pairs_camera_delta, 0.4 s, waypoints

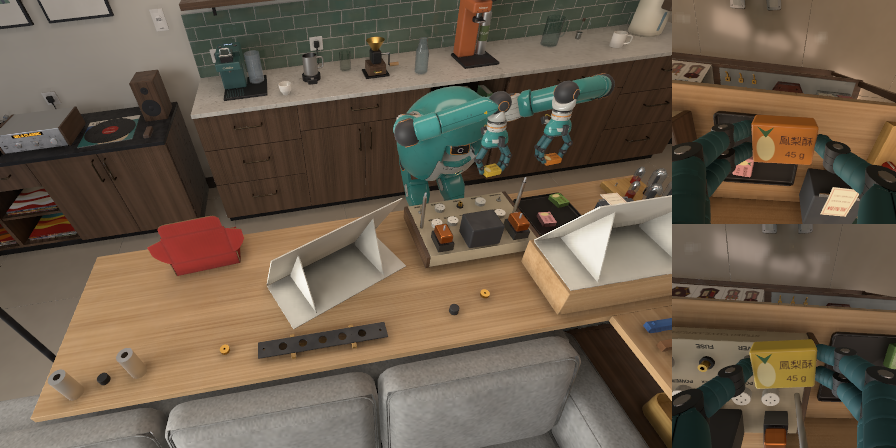R 552 -199 1365, 12 81 58, 96 -24 14, 54, tips 0 -35 146, 12 35 147, -12 35 146. L 787 -246 1403, 11 81 58, 97 -20 9, 54, tips 0 36 145, 12 -35 147, -12 -35 146. Base. Camera 1854, -7 -73 -68

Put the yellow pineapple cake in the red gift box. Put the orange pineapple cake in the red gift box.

R: position x=+0 y=+0 z=+0 grip=-15 thumb thumb_x=+0 thumb_y=+9 thumb_z=-2 index index_x=+0 index_y=-8 index_z=-1 middle middle_x=+0 middle_y=-8 middle_z=-1 | L: position x=+0 y=+0 z=+0 grip=-15 thumb thumb_x=+0 thumb_y=-9 thumb_z=-1 index index_x=+0 index_y=+7 index_z=-1 middle middle_x=+0 middle_y=+7 middle_z=-1 | base forward=-4 left=-31 turn_left=-0.1
